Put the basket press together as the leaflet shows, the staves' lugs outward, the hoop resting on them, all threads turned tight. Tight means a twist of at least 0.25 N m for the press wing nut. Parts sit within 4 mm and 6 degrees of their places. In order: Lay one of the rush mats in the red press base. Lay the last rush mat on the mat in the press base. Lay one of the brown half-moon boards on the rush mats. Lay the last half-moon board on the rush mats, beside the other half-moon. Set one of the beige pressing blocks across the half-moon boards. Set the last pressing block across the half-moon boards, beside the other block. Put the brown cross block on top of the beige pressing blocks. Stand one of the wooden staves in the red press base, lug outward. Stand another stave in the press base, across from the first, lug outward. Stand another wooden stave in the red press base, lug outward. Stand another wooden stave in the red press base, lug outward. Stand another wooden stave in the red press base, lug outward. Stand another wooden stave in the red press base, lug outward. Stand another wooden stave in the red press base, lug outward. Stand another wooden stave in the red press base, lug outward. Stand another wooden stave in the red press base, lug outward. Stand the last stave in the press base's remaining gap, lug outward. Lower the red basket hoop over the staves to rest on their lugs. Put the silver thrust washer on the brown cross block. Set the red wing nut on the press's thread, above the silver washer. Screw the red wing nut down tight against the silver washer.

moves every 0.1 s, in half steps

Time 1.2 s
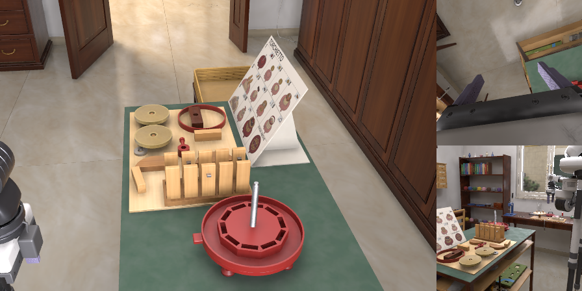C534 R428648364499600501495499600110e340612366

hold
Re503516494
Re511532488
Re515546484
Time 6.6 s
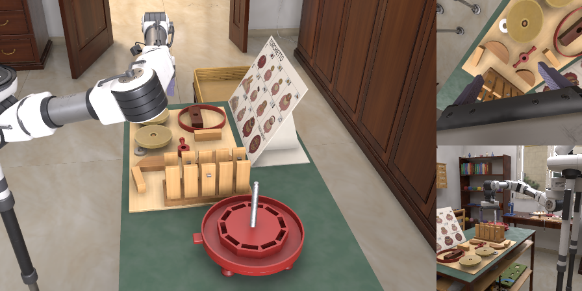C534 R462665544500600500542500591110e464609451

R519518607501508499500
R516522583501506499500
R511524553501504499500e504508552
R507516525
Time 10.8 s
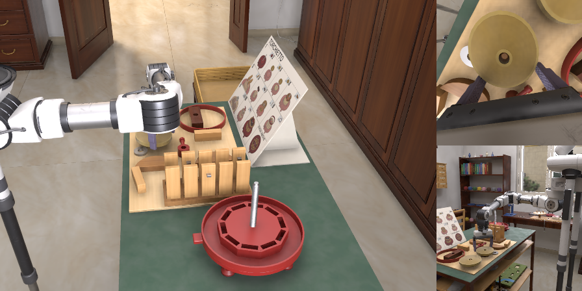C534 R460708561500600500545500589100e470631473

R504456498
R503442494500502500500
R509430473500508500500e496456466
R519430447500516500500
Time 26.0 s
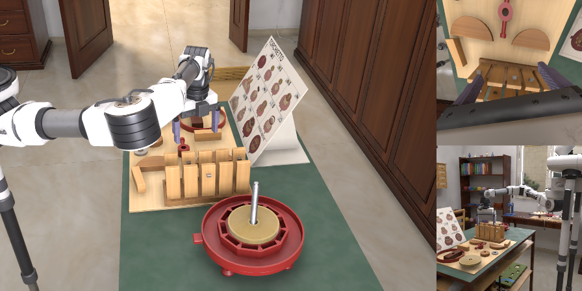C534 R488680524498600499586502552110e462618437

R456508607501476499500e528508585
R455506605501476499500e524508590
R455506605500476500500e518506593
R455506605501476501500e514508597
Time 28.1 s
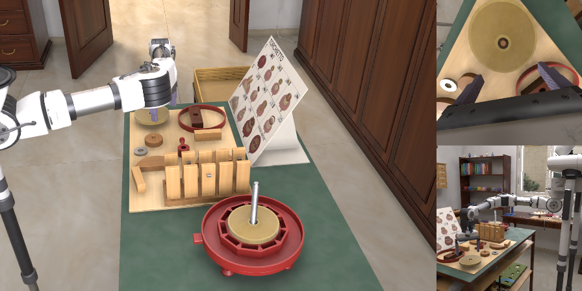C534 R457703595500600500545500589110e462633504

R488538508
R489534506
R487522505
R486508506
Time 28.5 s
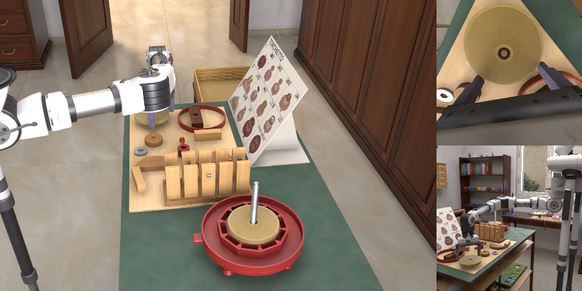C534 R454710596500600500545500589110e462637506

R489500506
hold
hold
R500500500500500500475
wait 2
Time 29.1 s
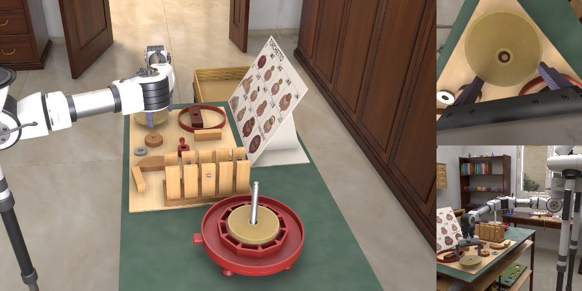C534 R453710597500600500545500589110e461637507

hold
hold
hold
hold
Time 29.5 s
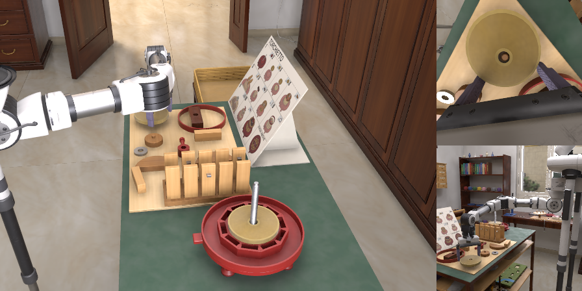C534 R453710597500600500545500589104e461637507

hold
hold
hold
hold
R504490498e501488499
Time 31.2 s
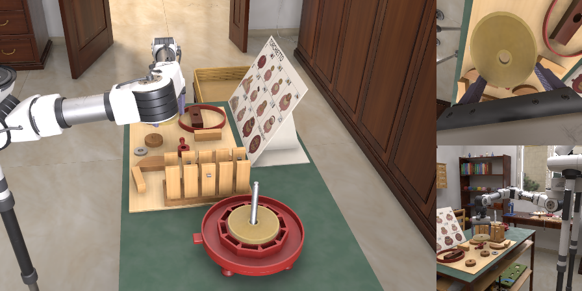C534 R466687557501600500571499571096e469621466

R532472394499524501500e486480397
R531472395499524501500e479478396
R531472395499524501500e473480399
R531470395499526501500e468484402
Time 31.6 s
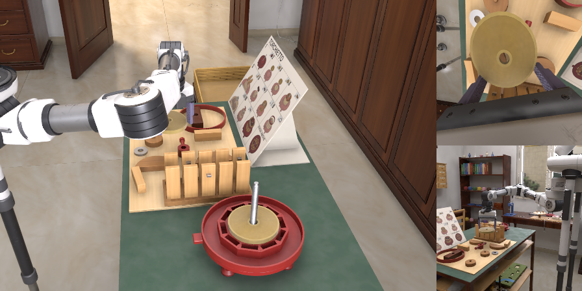C534 R473681535500600500582500557096e464617444

R531472395500526500500e461482404
R531472395500524500500
R531470395499524501500
R531472395499524501500
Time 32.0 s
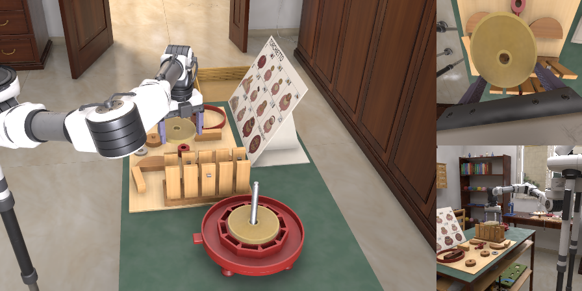C534 R479675512500600500591500541096e456614425

R531472395500524500500e446488426
R531472395500524500500e443486432
R532470394499524499500e445488439
R534472395499524501500e445490444
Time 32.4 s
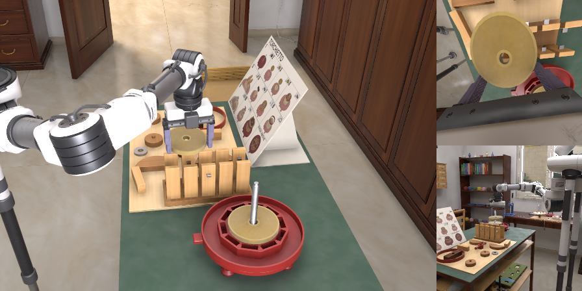C534 R486669490500600500597500525096e444612410

R532472397500524500500
R531472395500524500500
R531470395499524499500
R531472398497524500500e458490469
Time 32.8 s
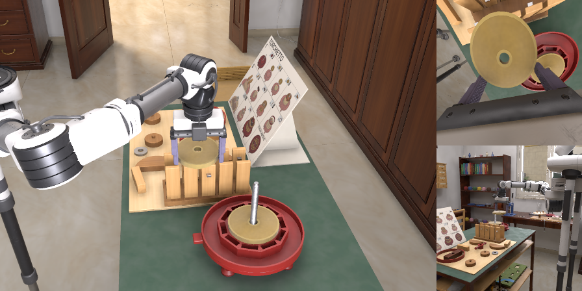C534 R493663468500600501600500508096e433611400

R530474403497524500500e462488476
R526480413500520500500e468490482
R522488428500516500500
R516500450500512500500
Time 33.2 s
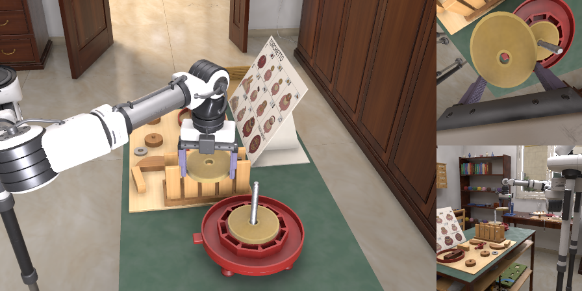C534 R498659450499600500600501493096e426610396

R510508468
R504506484499504499500
R501502496
R500500500500500500500
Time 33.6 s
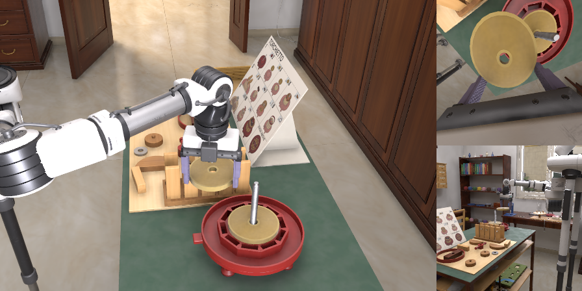C534 R499660446500600500599500489096e425610395

hold
hold
R516500501501500499500
R534500499
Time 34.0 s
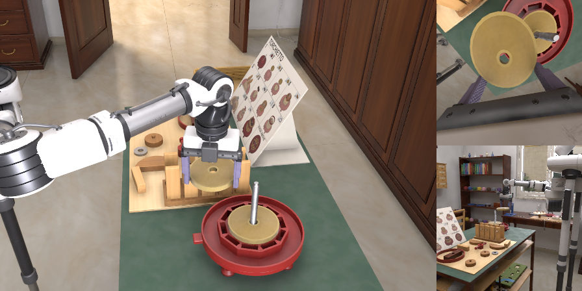C534 R501660446500600500599500489096e426611395

R554502498503500497500
R566504496
R572504496501500496500e541504529
R572504496501500496500
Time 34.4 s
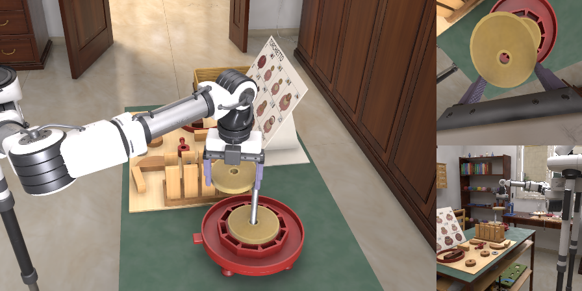C534 R513661445501600502599499489096e434613400

R564502496503500494500
R549506497
R532512497
R514520499
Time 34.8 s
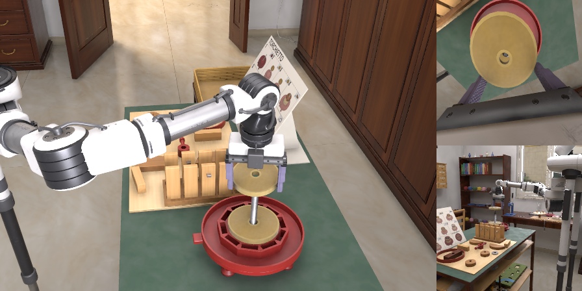C534 R524662445503600503599498489096e440615405

R503522500
R500520500
R500518500
R500520500
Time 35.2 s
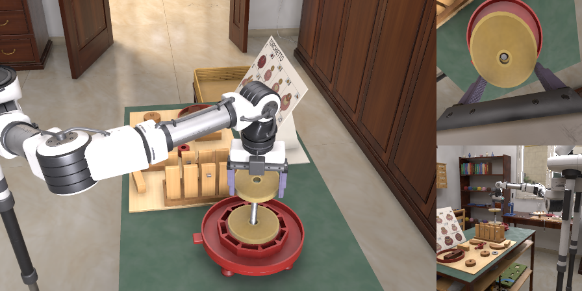C534 R524667445503600503599497489096e441618404

R500532500e498510496
R500544500e497514494
R500554500e500522494
R500562500e497530492
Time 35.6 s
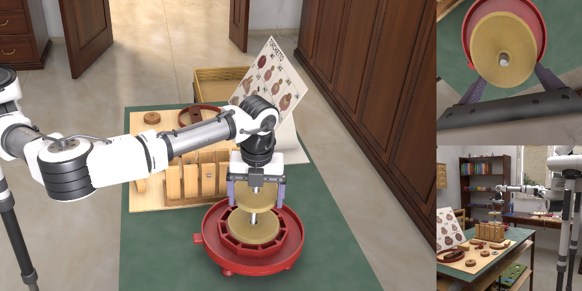C534 R524675445503600503599497489096e441621403

R500564500501500499500e497530492
R499564499
R500558500
R500552500
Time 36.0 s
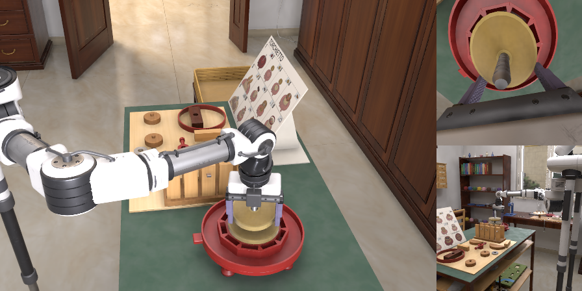C534 R524687444504600503599497489096e441628402

R500540500
R500528500
hold
hold
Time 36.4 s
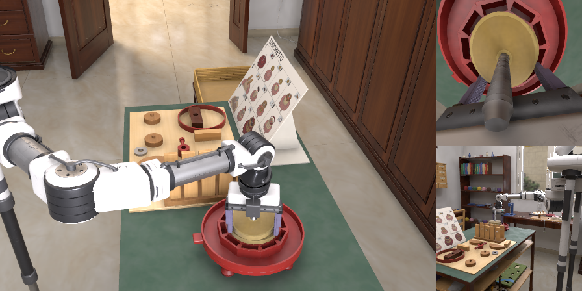C534 R524695445503600504599497489096e441631402

hold
R500504500500500500514
hold
hold
hold
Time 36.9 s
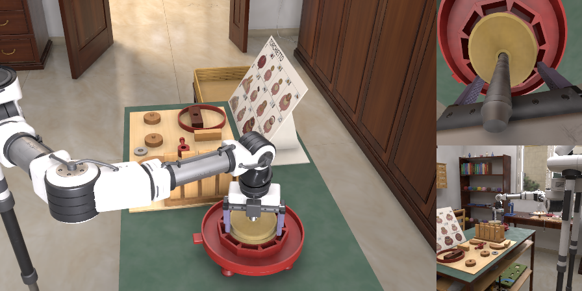C534 R525695445503600503599497489109e441631402

hold
hold
R498500493
R498494482
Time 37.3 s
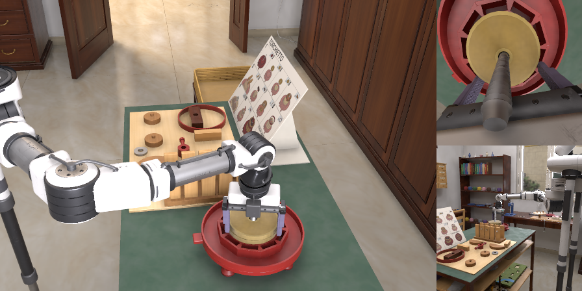C534 R524695444503600504599497489110e441631402

R498476476
R498446482e491470495
R496434510500490500500e497460503
R492442553503472500500e508468512
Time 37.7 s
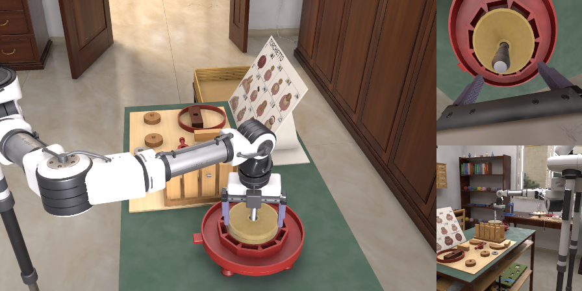C534 R524684443503600504600497494110e439626401

R487462588504456501460
R485482605503446503460
R482494611503442503460
R482498614503442503465e540504542
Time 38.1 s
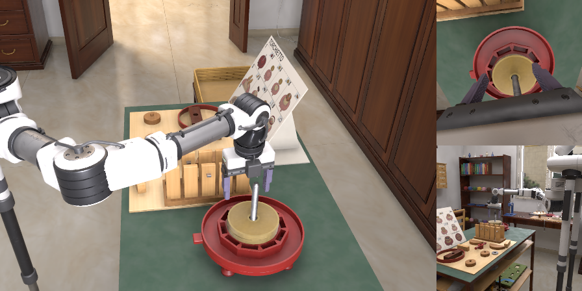C534 R520680465500600507594498533081e445625407

R482498614503442503500e540498548
R482498614504442504500e542504552
R481500613504442504500e545506560
R482500611503442503500
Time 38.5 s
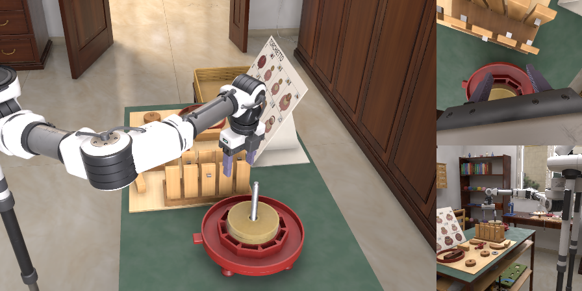C534 R516680489494599509572499569068e454626418

R482498611502442504500
R482496611502442504500
R481498610502442504500e540500586
R482500608502442504500e536500590
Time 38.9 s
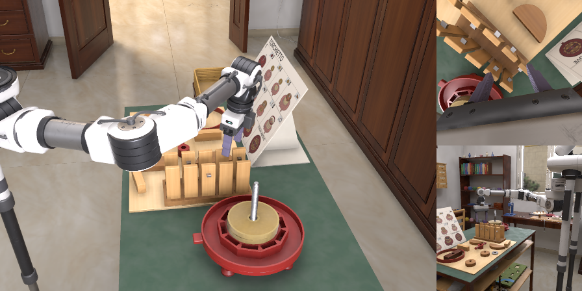C534 R513680509488599506542500591068e463627434

R483500610502442504500e534504599
R483502610499442504500e526502602
R483520601499446504500
R487546588500454503500
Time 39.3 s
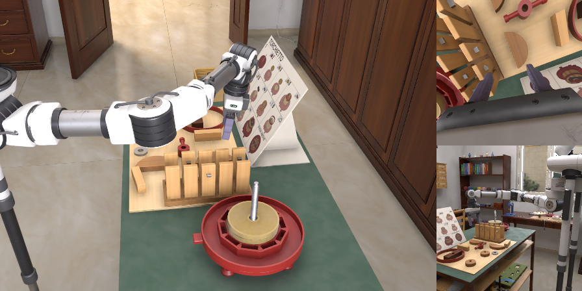C534 R508682534482598499498500600068e469628456

R490576564499466501500
R496594537500480500500e504546537
R496592516500492500500e502542518
R499574504e499536504
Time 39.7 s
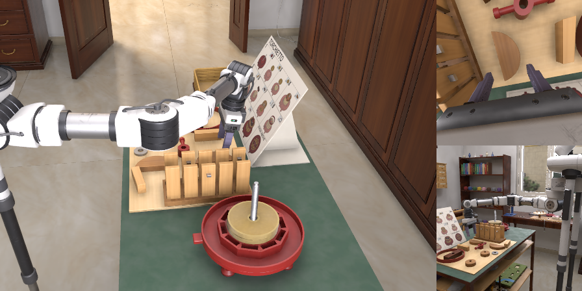C534 R507701541482598496485501599068e470637466

R500546500e499524499
R501518499501500499500e500508497
Re501500499
R500498500
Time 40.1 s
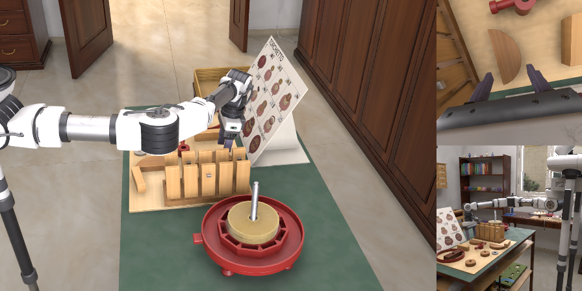C534 R507705541482598497485500599068e470640466

hold
hold
R497518500
R494538503
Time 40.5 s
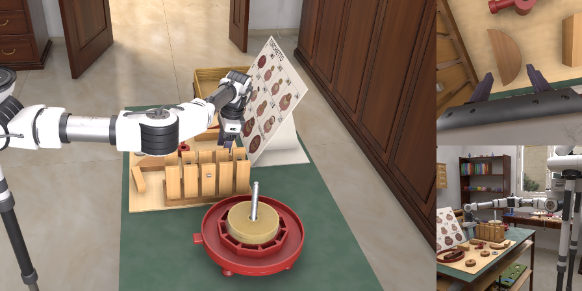C534 R507707541482598497485500599068e470641465

R494546503
R499538501
R500522500
hold
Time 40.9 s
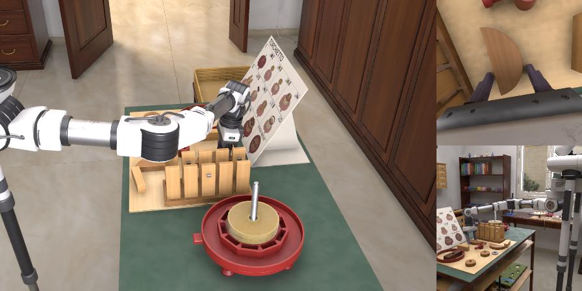C534 R507714541482598497485500599068e470645466

hold
R500500500500498500460
R500500500500498500460
R500500500500500500460
hold
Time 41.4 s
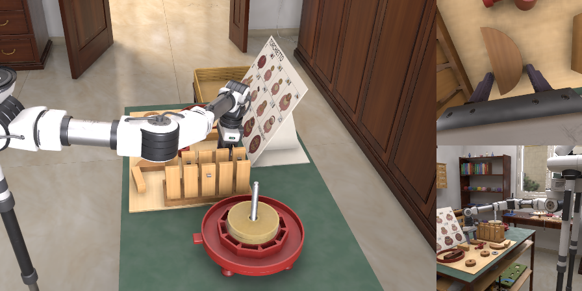C534 R506714541482598497484500599068e470645466

hold
R500500500500500500460
R500500500500500500490
R500500500500500500490
R500500500500500500490
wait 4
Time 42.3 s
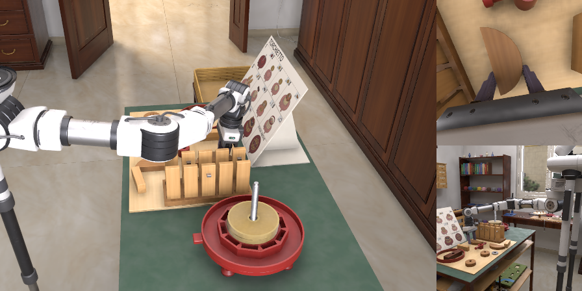C534 R507713541482598497484500599052e470645466

R500478500
R500452500e501474496
R500422500e503458497
R500404497e503448494
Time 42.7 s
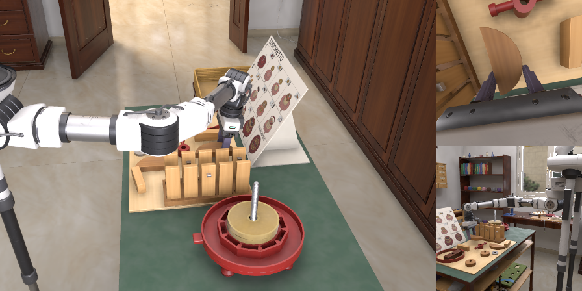C534 R506702541483598497484500599052e470640465

R501394487499494501500e500442492
R502396474499486501500
R502410450500474500500
R505426426500462500500
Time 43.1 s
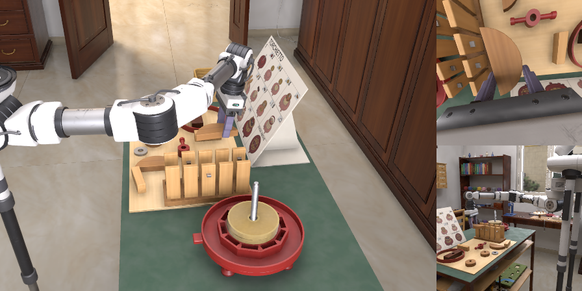C534 R507682534483598495471500596052e469630461

R507444406499452501500e489468435
R507458398499446501500e486466433
R507464395499444501500e477452427
R508466393499444501500e471456425
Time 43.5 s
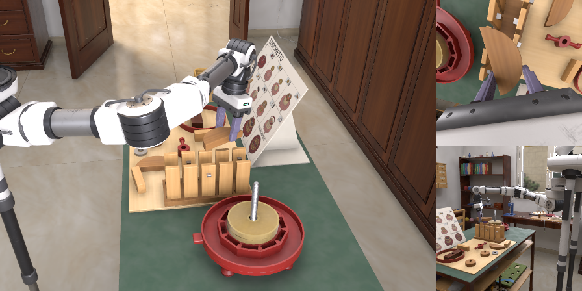C534 R509672512486598489436500577052e466622446

R508466393499444501500e470470426
R508468393499442501500e467478426
R510466395497442500500e460456434
R508464396499444499500e458454437
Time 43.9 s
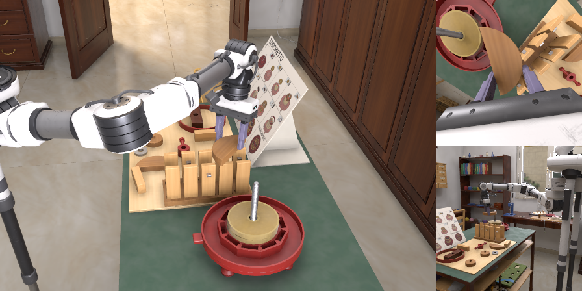C534 R511665490492598484411500545052e459615431

R508464396500444500500e455472434
R510468395499444501500e456488435
R510476395499442501500e455494437
R507488398497444500500e455502437
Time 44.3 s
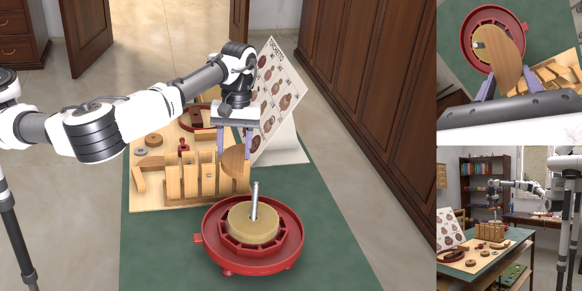C534 R512660471498598482401500510052e450611417

R506526416499454501500e464522445
R505568439500466500500e476538456
R503596467500480500500e489548471
R501598487e498544485
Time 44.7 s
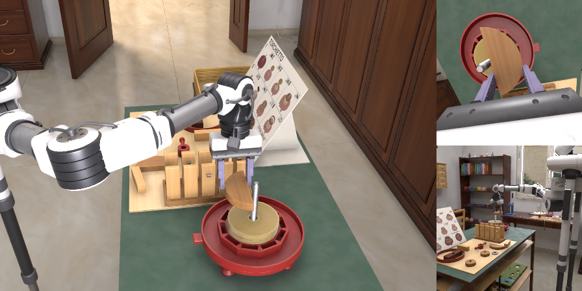C534 R513674457502598483401499484052e444617408

R500582500
R500558500
R500530500
hold
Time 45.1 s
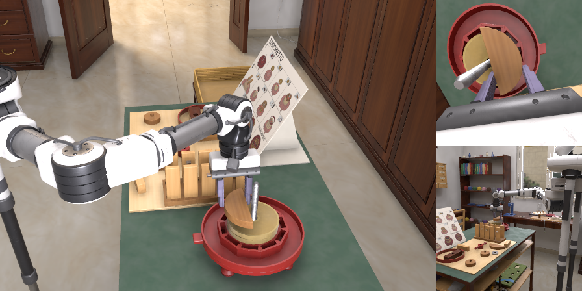C534 R514685457502598482401500484052e444624407

hold
hold
R506506500
R511516500497500500500
R511524500
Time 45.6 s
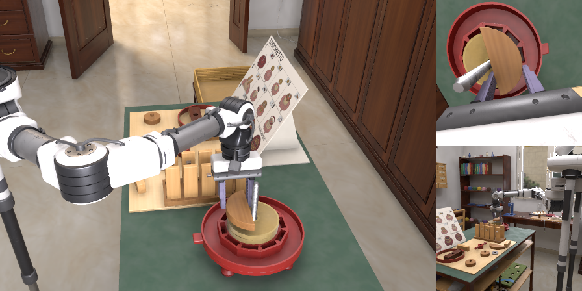C534 R515687457502598481401499484052e445625407

R506524500499498499500
R501520501
R499516501
R500508500
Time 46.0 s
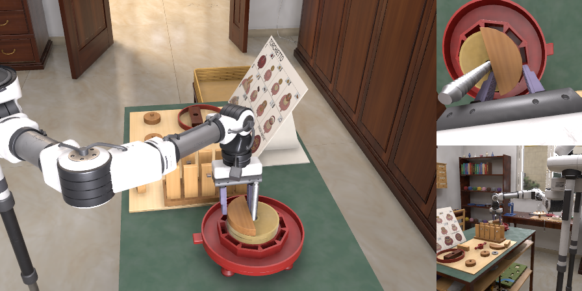C534 R515691457503598481401500483052e446627407

hold
hold
R500502500500500500512
hold
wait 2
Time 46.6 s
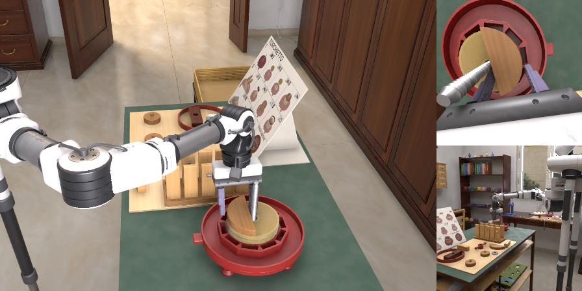C534 R515691457503598481401500483064e446627407

hold
hold
R500488500
R500468500
R491452510500494500500e496468502
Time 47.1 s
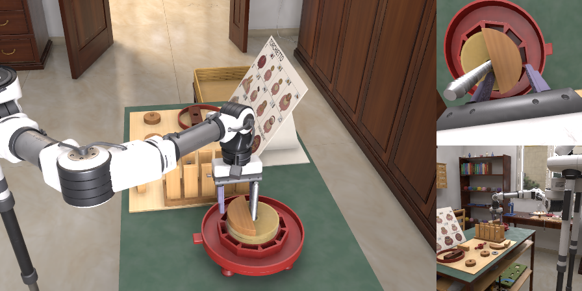C534 R515688457503598481401500483064e446626407

R476446529500484500500
R455454551500470500504
R441476570500458500500
R430492582500450500500e502490504
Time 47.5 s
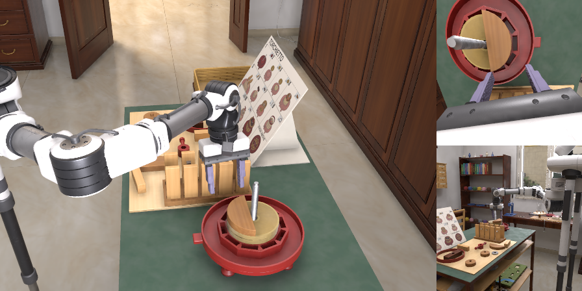C534 R507679467507598482407500464064e444621407

R427498588501448501500e507492510
R426500587500450503500e512496514
R427502585500450503500e516500518
R426502587501448501500e521500525
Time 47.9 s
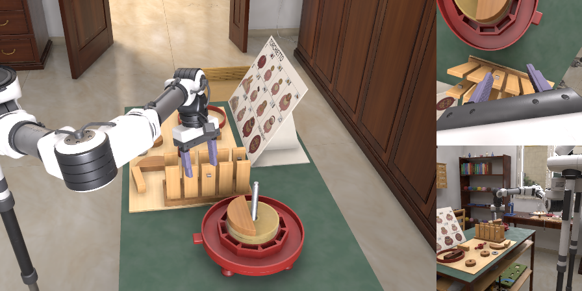C534 R492679485512598486426500433068e447620410

R426500587501448501500e525500531
R426500587501448501500e528500537
R426500587500450500500
R426500587500450500500
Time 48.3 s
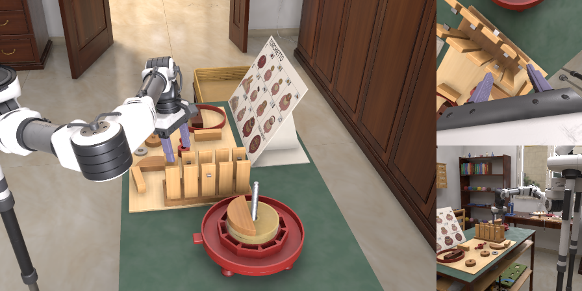C534 R476679503517598492456500410068e453619418

R426500587501448501500
R426502587500448503500e537498566
R424506585500450503500
R430522579500454500500
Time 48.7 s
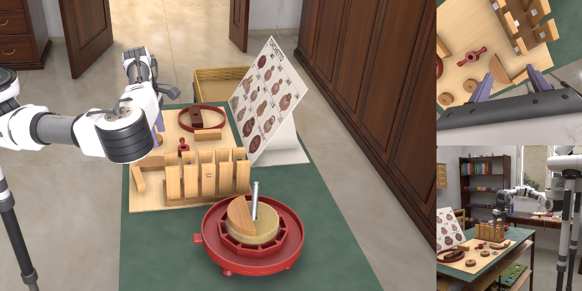C534 R461680521518598498492499400068e460619432

R439548569501458501500
R455576551501468501500
R474594531501482501500e517544540
R489592512
